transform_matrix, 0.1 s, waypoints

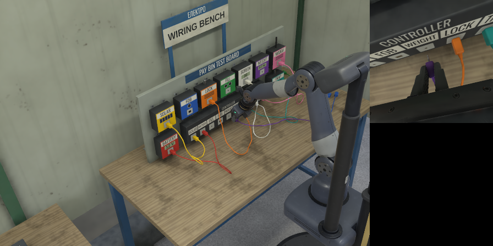R 596 19 65, 50 1 -86, 2 -100 0, 14. Base. Camera -602 1150 1242, 67 -46 -58, -62 -78 -8
matrix: 0.864 0.018 0.504 0.596 0.017 -1.000 0.006 0.019 0.504 0.003 -0.864 0.065; gripper: 0.014
base: 0.000 0.000 0.000

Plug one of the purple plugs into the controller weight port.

matrix: 0.863 0.015 0.505 0.606 0.015 -1.000 0.005 0.019 0.505 0.003 -0.863 0.063; gripper: 0.000
base: 0.000 0.000 0.001
